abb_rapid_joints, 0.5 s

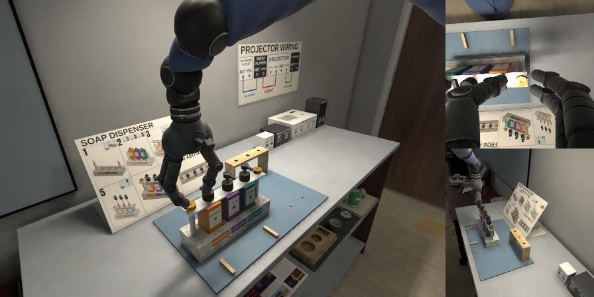R joints 130 -16 -111 89 -57 39 109, 585 371 1023, 0 0 -100, -2 100 0, 41, tips 0 -34 177, 15 30 178, -15 30 178. Torso joints 583. Base. Camera 165 552 1341, 77 -48 -42, -54 -84 -3
MoveAbsJ [130.3,-16.4,-110.5,89.1,-56.9,38.9,108.8], vmax, fine, tool0;
g_MoveTo 41.0;
Set_thumb [0.0,-33.8,177.4];
Set_index [15.2,29.8,178.0];
Set_middle [-15.2,29.6,178.3];
Set_torso [583.2];
Set_base [0.0,0.0,0.0];

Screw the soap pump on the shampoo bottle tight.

MoveAbsJ [128.4,-16.7,-112.4,83.4,-59.1,39.8,98.9], vmax, fine, tool0;
g_MoveTo 37.0;
Set_thumb [0.0,-29.3,175.8];
Set_index [15.2,30.1,177.9];
Set_middle [-15.2,30.3,178.3];
Set_torso [582.2];
Set_base [0.0,0.2,0.0];
